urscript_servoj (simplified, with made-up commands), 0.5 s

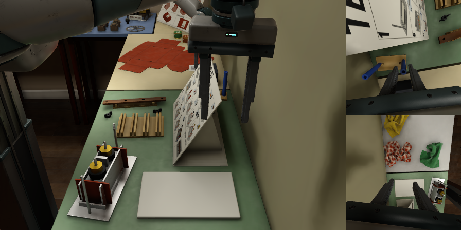R joints 110 54 -100 91 -78 96 -46, 626 -396 449, 0 0 -100, -99 13 0, 60. L joints 89 55 -121 86 91 -58 -58, 607 453 120, 0 0 -100, -100 -1 0, 33. Torso joints 926. Base. Camera 567 -885 758, -6 84 -54, 100 6 -1
right: servoj([1.9191, 0.9495, -1.7494, 1.5912, -1.3697, 1.6671, -0.8072])
right: rq_move(135)
left: servoj([1.5502, 0.9548, -2.1130, 1.5036, 1.5969, -1.0084, -1.0197])
left: rq_move(189)
set_torso([0.926])
set_base([0.000, 0.000, 0.0000])

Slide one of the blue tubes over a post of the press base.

right: servoj([1.9188, 0.9488, -1.7495, 1.5897, -1.3697, 1.6669, -0.8080])
left: servoj([1.5493, 0.9538, -2.1122, 1.5005, 1.5992, -1.0093, -1.0312])
left: rq_move(231)
set_base([0.000, 0.000, 0.0001])
